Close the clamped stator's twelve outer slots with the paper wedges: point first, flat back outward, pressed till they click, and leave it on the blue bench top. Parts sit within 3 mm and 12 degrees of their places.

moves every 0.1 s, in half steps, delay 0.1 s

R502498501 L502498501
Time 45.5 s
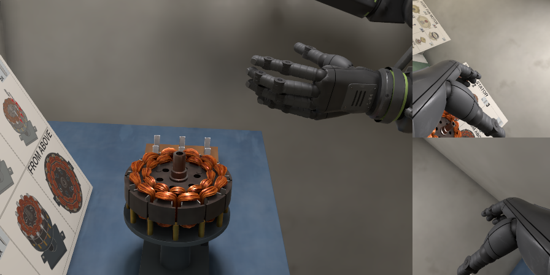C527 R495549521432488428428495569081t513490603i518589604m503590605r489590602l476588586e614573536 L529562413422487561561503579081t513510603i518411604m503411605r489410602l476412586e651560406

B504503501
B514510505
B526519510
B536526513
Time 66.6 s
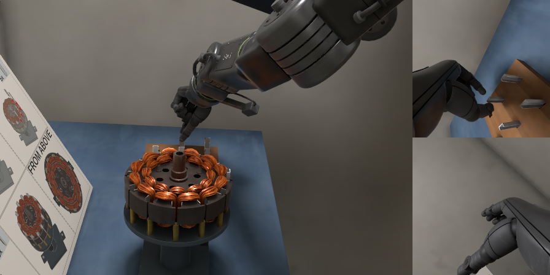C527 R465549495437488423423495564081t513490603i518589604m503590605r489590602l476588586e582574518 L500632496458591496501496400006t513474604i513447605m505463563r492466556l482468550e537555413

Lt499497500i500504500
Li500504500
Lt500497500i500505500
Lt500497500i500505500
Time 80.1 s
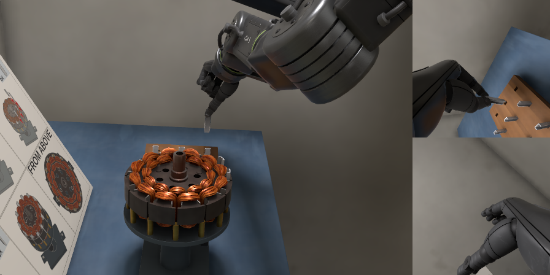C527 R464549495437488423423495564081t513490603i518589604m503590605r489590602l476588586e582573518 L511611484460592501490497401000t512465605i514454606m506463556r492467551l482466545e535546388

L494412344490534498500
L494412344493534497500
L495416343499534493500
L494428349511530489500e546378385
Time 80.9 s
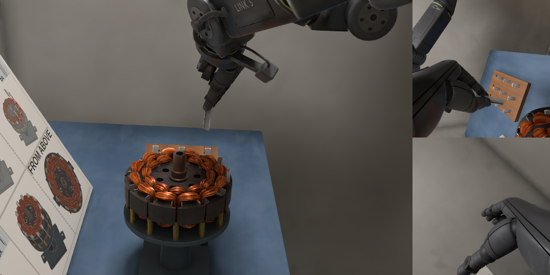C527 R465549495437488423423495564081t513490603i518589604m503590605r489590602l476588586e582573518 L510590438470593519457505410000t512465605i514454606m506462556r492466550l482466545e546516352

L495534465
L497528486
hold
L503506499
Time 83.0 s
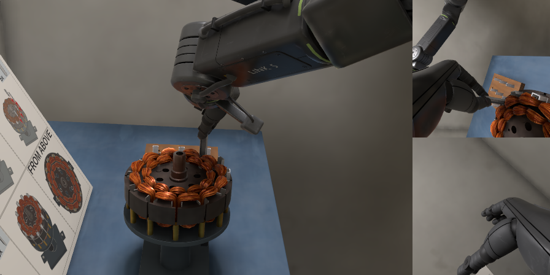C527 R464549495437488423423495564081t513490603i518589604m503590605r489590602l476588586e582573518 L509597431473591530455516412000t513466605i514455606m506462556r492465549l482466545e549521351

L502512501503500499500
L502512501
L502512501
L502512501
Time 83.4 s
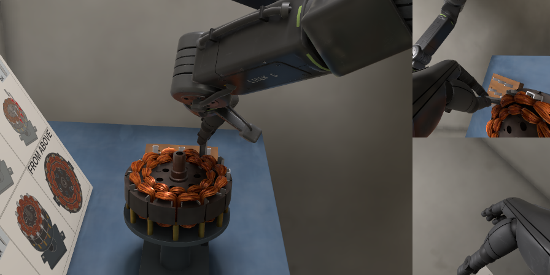C527 R464549495437488423423495564081t513490603i518589604m503590605r489590602l476588586e582573518 L509599431474591531455517412000t513466605i514455606m506462556r492465549l482466545e549523352

L502512501
L503512499500500500500
L503512499503500499500
hold
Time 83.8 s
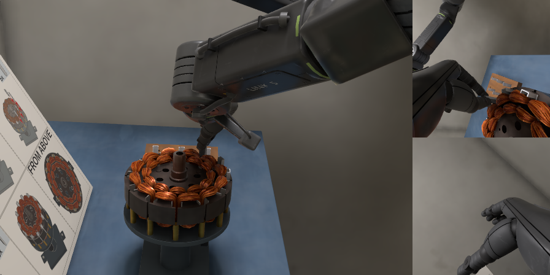C527 R464549495437488423423495564081t513490603i518589604m503590605r489590602l476588586e582573518 L509601431474591532455518413000t513466605i514455606m506462556r492465549l482466545e549524353

L502504501
hold
hold
hold
L502502501t501496499i500504499
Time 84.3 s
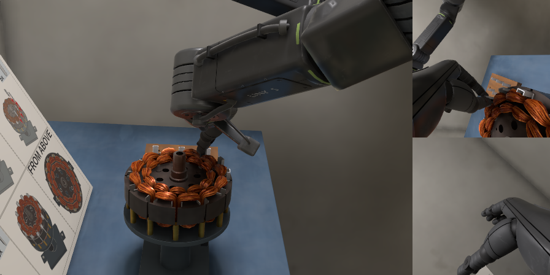C527 R464549495437488423423495564081t513490603i518589604m503590605r489590602l476588586e582573518 L509602431474591533455519413000t513466605i514455606m506462556r492465549l482466545e549525353

L502506501t500499500i500501500
Lt500501500i500499500
Lt500502500i500499500
Lt500502500i500498500
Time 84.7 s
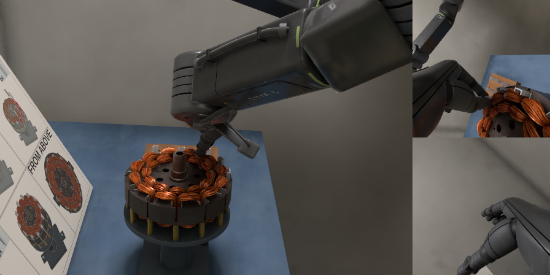C527 R465549495437488423423495564081t513490603i518589604m503590605r489590602l476588586e582573518 L509603431474591533455519413000t513467605i514454606m506462556r492465549l482466545e549526353

L501498503497500501500t500503500i499496500
L501492503494500504500t501508499i499489499m500500502r500500502l500500501
L501488503489500506500t500512499i498483499m500501504r500502503l500501503
L505486509484500507500t500509499i499490497m500500505r500502503e483472500
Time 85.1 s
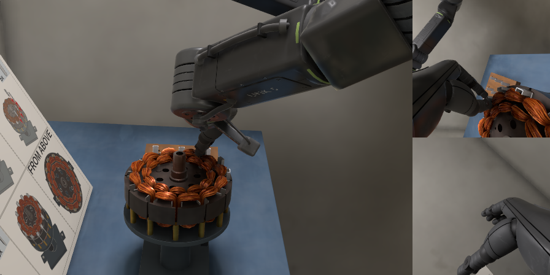C527 R464549495437488423423495564081t513490603i518589604m503590605r489590602l476588586e582573518 L509602431473591530455516412006t513473604i513447606m506463557r492465551l482466546e549524353

L509484515482500508500t500505500i500496499m500501503r500502503l501501503e477470504
L514490523481500510500i500502500m500500503r500500502e471468508
L517494526483500510500t500499501r500500502
L514498523l500500501
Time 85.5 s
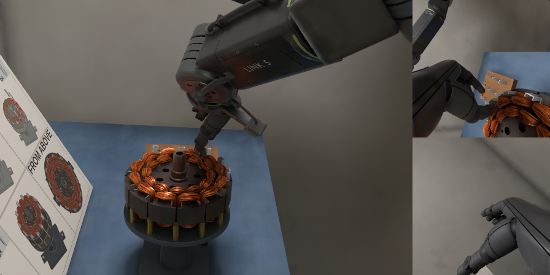C527 R464549495437488423423495564081t513490603i518589604m503590605r489590602l476588586e582573518 L510601433468593521454504411012t513478604i512443605m506463561r492467554l482468549e545520353

L510502517494500504500t500499500i500501500r500500501
L507506509
L506510507r500499501
L505512504
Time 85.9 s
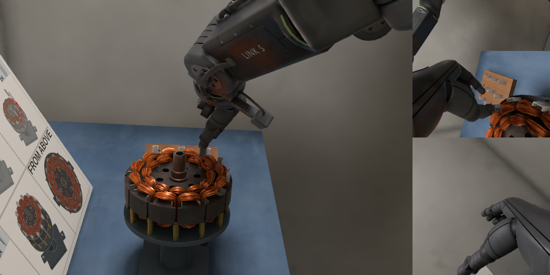C527 R464549495437488423423495564081t513490603i518589604m503590605r489590602l476588586e582573518 L511602435467593518454501411011t513477604i513444605m506463562r492467555l482468550e543519355

L503512503
L503510503
hold
hold
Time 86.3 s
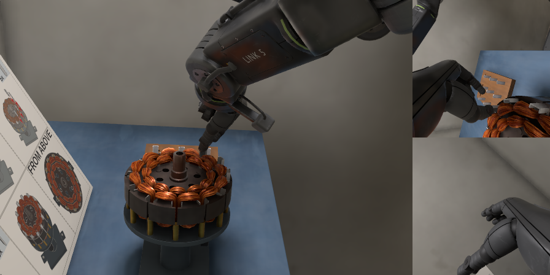C527 R465549495437488423423495564081t513490603i518589604m503590605r489590602l476588586e582573518 L511603435466592518454501411012t511478604i513444605m506463562r492466555l482468550e543520355

hold
L501490503t503498500
L499474508498500499500t503498501
L492464531490496504500t503498501
L481464559481488510500
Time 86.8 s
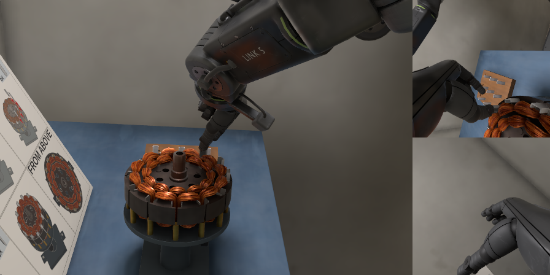C527 R464549495437488423423495564081t513490603i518589604m503590605r489590602l476588586e582573518 L511601436467593517455500411011t513477605i513444605m506463562r492466555l482468550e542518355

L467490592478480513500t499500500
L454524619480470513500
L446550634490464509500
L442564638504460506500
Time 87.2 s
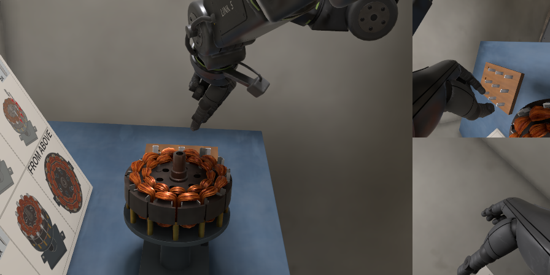C527 R465549495437488423423495564081t513490603i518589604m503590605r489590602l476588586e582573518 L505601449461592502465487407010t513476605i513444605m506463562r492466555l482468550e530522369

L444570639514460503500
L445574635518460503500
L451576627516462504500
L455578616513466505500
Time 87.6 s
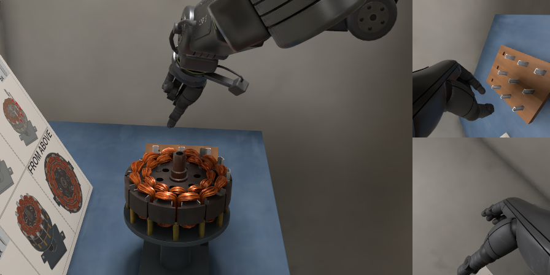C527 R464549495437488423423495564081t513490603i518589604m503590605r489590602l476588586e582573518 L494612471459591499486492401010t513476605i513444605m506463562r492466555l482468550e528539389

L466578590509474504500
L478578560506482502500
L490568530501490503500
L497554512
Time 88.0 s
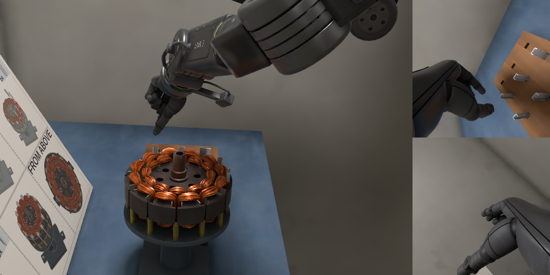C527 R464549495437488423423495564081t513490603i518589604m503590605r489590602l476588586e582573518 L488625485459591497500496400010t513476605i513444605m506463562r492466555l482468550e532549405

L501532503
L503516499
hold
hold
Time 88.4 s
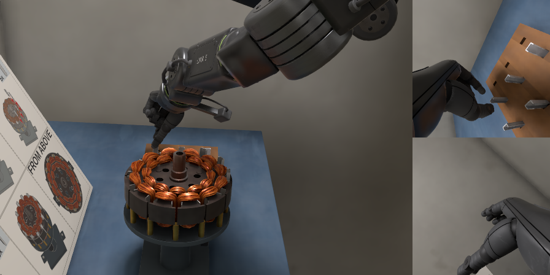C527 R465549495437488423423495564081t513490603i518589604m503590605r489590602l476588586e582573518 L488630486458591496501496400010t513476605i513444605m506463562r492466555l482468550e533551408

hold
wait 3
L503498497
hold
hold
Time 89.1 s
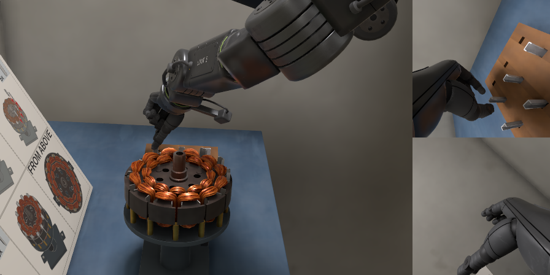C527 R464549495437488423423495564081t513490603i518589604m503590605r489590602l476588586e582573518 L488630486458591496501496400010t513476605i513444605m506463562r492466555l482468550e533551407

hold
L503508499t500496499i500502500
L503516499502500501500t500494499i500504500
L503518499t500494500
L503512499i500504500
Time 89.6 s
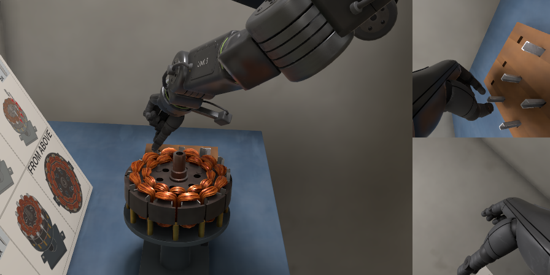C527 R464549495437488423423495564081t513490603i518589604m503590605r489590602l476588586e582573518 L488632486458591497501497400005t513473604i513446605m506463562r492466555l482468550e534551408

Lt500497500i501504500
L504502500t500496500i501504500
Lt500495500i501505500
Li500504500
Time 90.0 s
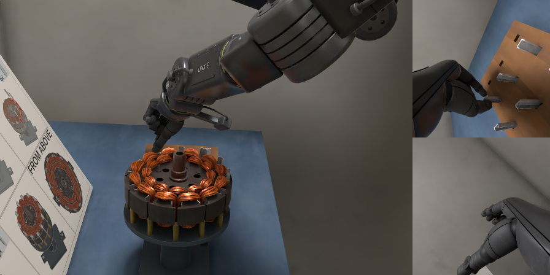C527 R464549495437488423423495564081t513490603i518589604m503590605r489590602l476588586e582573518 L488633486458591497501497400000t513468604i514451605m506463562r492466555l482468550e534552409

Lt500495500i500504500
L503496499t500499500i500502500
L503486499t501494498i501505498m500500499r500500499l500500499
L503472499t501494497i501506497m500500497r500500497l500500498
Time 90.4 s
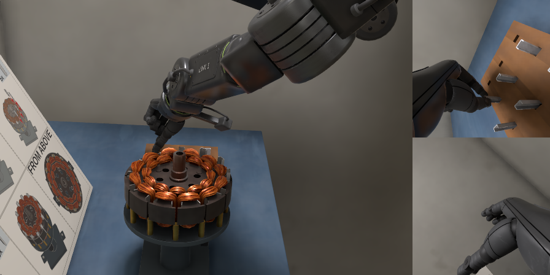C527 R465549495437488423423495564081t513490603i518589604m503590605r489590602l476588586e582573518 L488633486458591497501497400000t512466605i513453606m506463562r492466555l482468550e534552408

L503450499t501492497i501507497l501500498
L503430493i501507498m500500497l501500498
L508410475503500499500m500500497r500500498l501499498
L511396451507498499500r500500498
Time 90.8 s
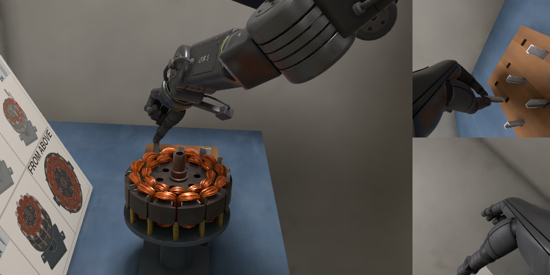C527 R464549495437488423423495564081t513490603i518589604m503590605r489590602l476588586e582573518 L489625485458590497501497400000t513465604i514454605m506463559r492466553l483467548e532549402

L520394418510498497500m500500498
L526396392512498498500e510442362
L530402376512498496500m500500499r500499499l500499499
L533404371512498496500
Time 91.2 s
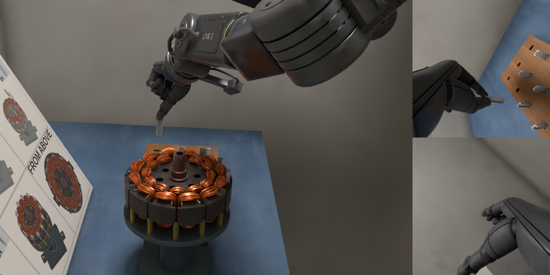C527 R464549495437488423423495564081t513490603i518589604m503590605r489590602l476588586e582573518 L491608472458591501502502400000t513465604i514454605m506463556r492466551l483467546e534541381

L533406369512496496500
L533412369512496496500
L532426373510498496500
L532448379510498497500
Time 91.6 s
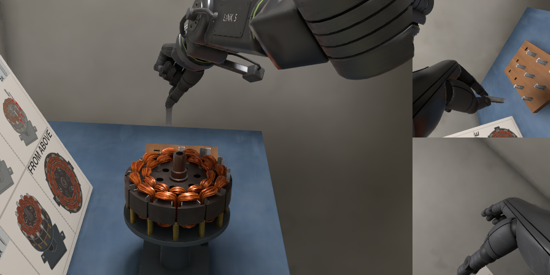C527 R464549495437488423423495564081t513490603i518589604m503590605r489590602l476588586e582573518 L497593451459591507504509400000t513465604i514454605m506463556r492465550l482466545e543528359

L525482400508498497500
L520512424
L514530454
L509534478
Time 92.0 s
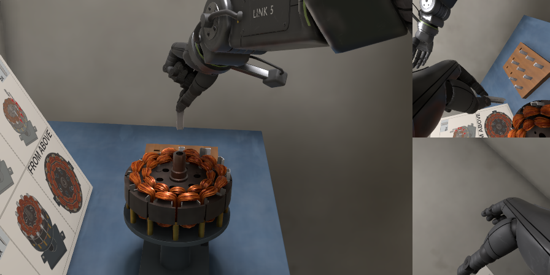C527 R465549495437488423423495564081t513490603i518589604m503590605r489590602l476588586e582573518 L501591436460591510505513401000t513465604i514454605m506463556r492465550l482466545e550520350

L505526493500500500500
hold
hold
hold
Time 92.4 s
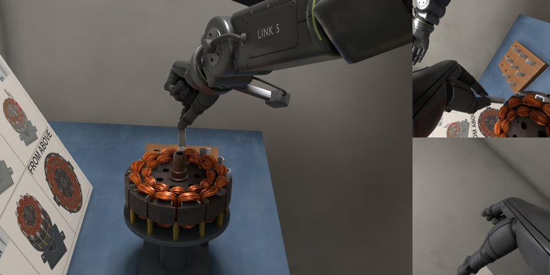C527 R464549495437488423423495564081t513490603i518589604m503590605r489590602l476588586e582573518 L501595434461591510505513401000t513465604i514454605m506463556r492465550l482466545e550521350

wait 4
L502498505
hold
hold
hold
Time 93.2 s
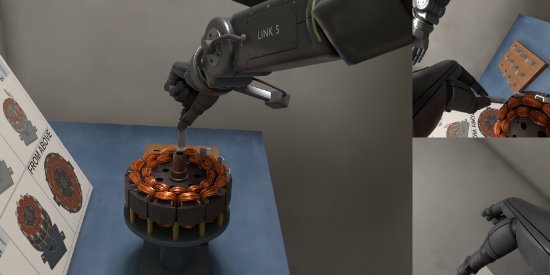C527 R464549495437488423423495564081t513490603i518589604m503590605r489590602l476588586e582573518 L501595434460591510505513401000t513465604i514454605m506463556r492465550l482466545e550521351

L502498501
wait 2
L503500499499506502500
L501502496499512504500
hold
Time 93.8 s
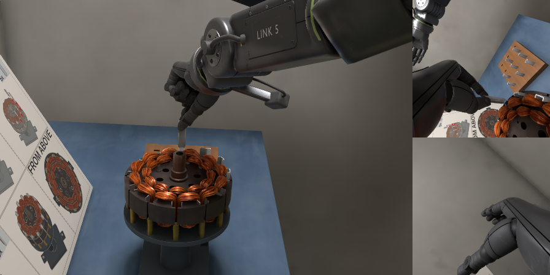C527 R465549495437488423423495564081t513490603i518589604m503590605r489590602l476588586e582573518 L501595434460591511502513401000t513465604i514454605m506463556r492465550l482466545e549520351

L501502498
L502506501
L502508501
L504510501
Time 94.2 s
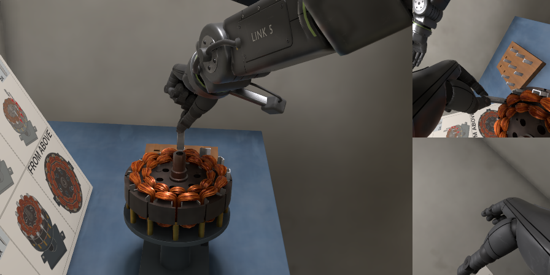C527 R464549495437488423423495564081t513490603i518589604m503590605r489590602l476588586e582573518 L501596433460591512500513401000t513465604i514454605m506463556r492465550l482466545e548519351

L504512501
L501512503502500501500
L501512503
L502512501
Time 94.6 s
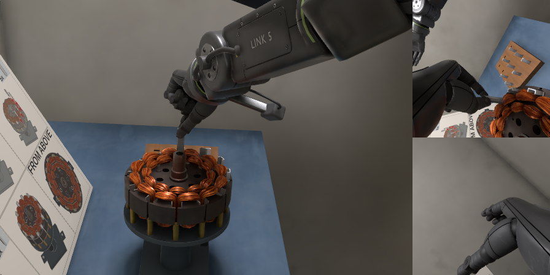C527 R464549495437488423423495564081t513490603i518589604m503590605r489590602l476588586e582573518 L501598433460591513499514401000t513465604i514454605m506463556r492465550l482466545e547519352

L504512501502500501500
L504514500
L504514500
L503512499502500501500
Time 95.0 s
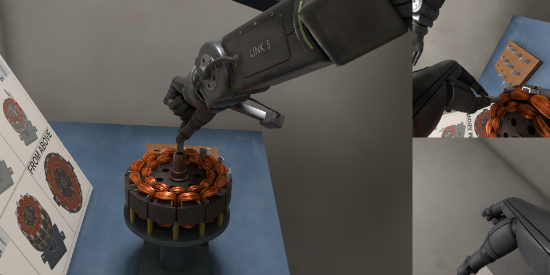C527 R464549495437488423423495564081t513490603i518589604m503590605r489590602l476588586e582573518 L501600433459590513499514401000t513465604i514454605m506463556r492465550l482466545e547520352

L502510501
L502508501
Lt500494499i501507498r499500499
hold
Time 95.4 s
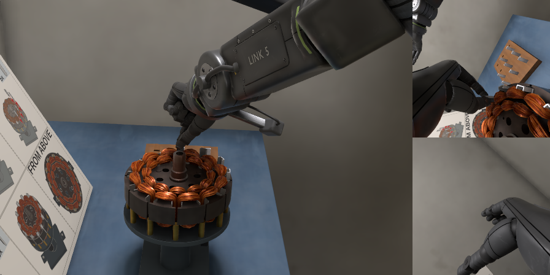C527 R464549495437488423423495564081t513490603i518589604m503590605r489590602l476588586e582573518 L501602433459590514499515401000t513465604i514454605m506463556r492465550l482466545e546520353

hold
hold
hold
L502502501t500497499i500504499
L502506501t500501500i500501500
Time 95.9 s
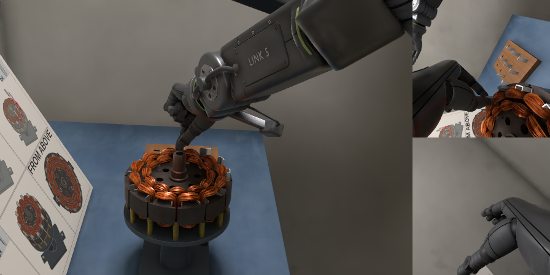C527 R464549495437488423423495564081t513490603i518589604m503590605r489590602l476588586e582573518 L501602433459590514499515401000t512465605i514454606m506463556r491465550l482466545e546521353

Li500499500
Lt500502500i500499500
Lt500502500i500498500
L504498501t500504500i499497499
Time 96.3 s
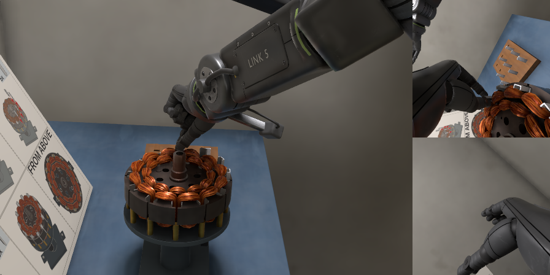C527 R465549495437488423423495564081t513490603i518589604m503590605r489590602l476588586e582573518 L501603433459590514499515401000t512466605i513452606m506463556r491465550l482466545e546521353

L503494503496500499500t500512500i499491499m500500502r500500502l500500501
L502488505492500499500t500515499m500499503r500500503l500501503
L504484512485500500500t501509499i500495500
L504484517482500501500t501507499i500499500m499499503r500500503l500501502
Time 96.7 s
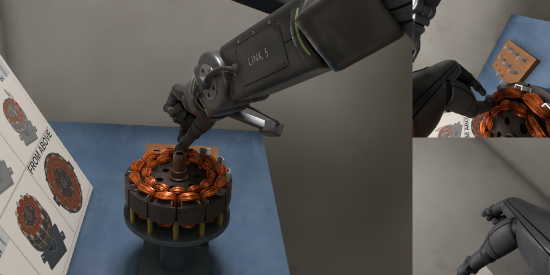C527 R464549495437488423423495564081t513490603i518589604m503590605r489590602l476588586e582573518 L501602433460591512499513401009t512476604i513444605m506463558r491465552l482466547e547522353

L504490523480500501500t501501500l500501502
L502494527482500501500t500499500l500500501
L501500524487500501500t500498501m500500501r500500501l501500501
L501504518l501500501
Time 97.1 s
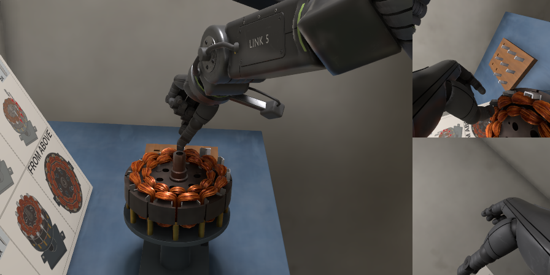C527 R465549495437488423423495564081t513490603i518589604m503590605r489590602l476588586e582573518 L501601436460591502499502400013t513479604i513444605m505462560r491465554l482467549e547526355

L502506512
L501510507t500499500m500501501r500501501
L502512505
L503512503
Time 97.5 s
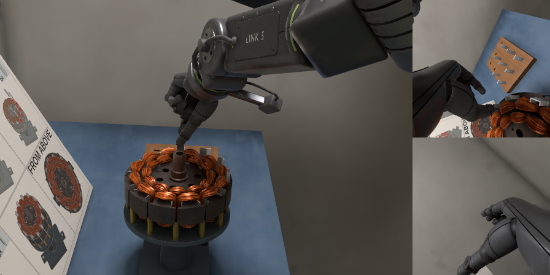C527 R464549495437488423423495564081t513490603i518589604m503590605r489590602l476588586e582573518 L501602438459591500499500400011t512477605i513444605m505463561r491466555l482467550e547527356

L503510503m500500501
Lm500500501
hold
Lt503498500
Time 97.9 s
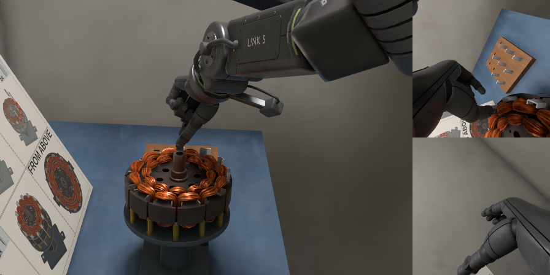C527 R465549495437488423423495564081t513490603i518589604m503590605r489590602l476588586e582573518 L501603438459591500499500400012t511478604i513444605m505463562r491466555l482467550e547528356

Lt504498500
hold
L499496502
L501480503t505497500
L501468520
L503468551500500500500
L503490588t499500500
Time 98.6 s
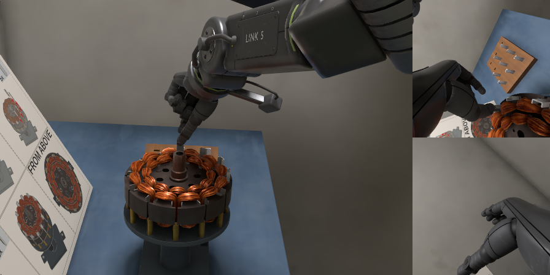C527 R464549495437488423423495564081t513490603i518589604m503590605r489590602l476588586e582573518 L501600440459591500499500400009t515476604i513444605m505463562r491466555l482467550e546528357

L503528622498498499500t498501500
L503560643
L501578653497498501500t498501500
L503584652497498501500
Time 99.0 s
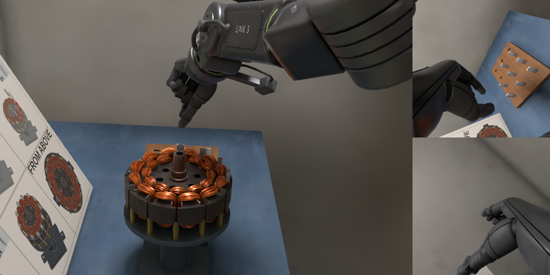C527 R465549495437488423423495564081t513490603i518589604m503590605r489590602l476588586e582573518 L500605458460592499500499400010t514476604i513444605m505463562r491466555l482467550e539541373

L506584647497498501500
L507586626497498501500
L507586595
L504580560
